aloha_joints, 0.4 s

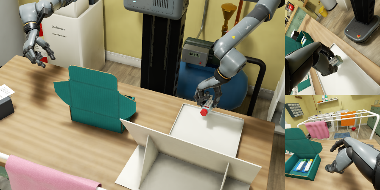R joints 6 56 -1 115 74 -54 44, 582 -270 190, 7 70 -71, 99 -11 -1, 31, tips 17 14 123, 26 79 125, 6 44 75, -13 40 67. L joints 32 98 -49 116 114 -57 -85, 454 376 83, 19 21 -96, 15 96 24, 26, tips 17 -28 123, 26 -70 125, 6 -71 124, -13 -42 57. Torso joints 652. Base. Camera 1551 480 1001, -73 -26 -64, -36 93 3
[0.562, 1.715, -0.854, 2.017, 1.997, -0.988, -1.478, 0.27, 0.017, -0.028, 0.123, 0.026, -0.070, 0.125, 0.006, -0.071, 0.124, -0.013, -0.042, 0.057, 0.096, 0.986, -0.010, 2.010, 1.299, -0.945, 0.762, 0.33, 0.017, 0.014, 0.123, 0.026, 0.079, 0.125, 0.006, 0.044, 0.075, -0.013, 0.040, 0.067, 0.652, 0.000, 0.000, 0.000]

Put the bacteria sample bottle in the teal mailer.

[0.682, 1.656, -0.796, 2.055, 1.956, -1.090, -1.248, 0.12, 0.019, -0.041, 0.119, 0.025, -0.063, 0.123, 0.006, -0.064, 0.122, -0.013, -0.041, 0.057, 0.096, 0.983, -0.014, 2.006, 1.296, -0.942, 0.758, 0.33, 0.017, 0.013, 0.123, 0.027, 0.079, 0.125, 0.006, 0.044, 0.076, -0.013, 0.040, 0.066, 0.654, 0.000, 0.000, 0.000]
